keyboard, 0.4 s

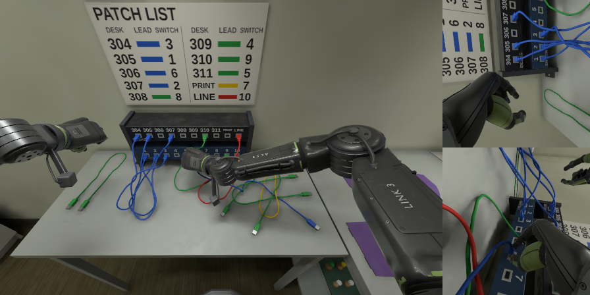R -100 465 455, -2 56 83, -100 -9 3, 2, tips 15 35 124, 17 58 125, 7 45 63, -10 43 56, -22 42 51. L -405 338 390, -55 71 44, -62 0 -78, 16, tips 15 -25 124, 15 -68 125, 6 -44 74, -10 -40 66, -22 -39 59. Base. Head 0 42. Camera 1349, 0 66 75, 100 0 0

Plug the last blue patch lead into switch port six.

R> d1 r1 w8 x2 thumb 0 1 -1 index 0 -1 -1 L> x1
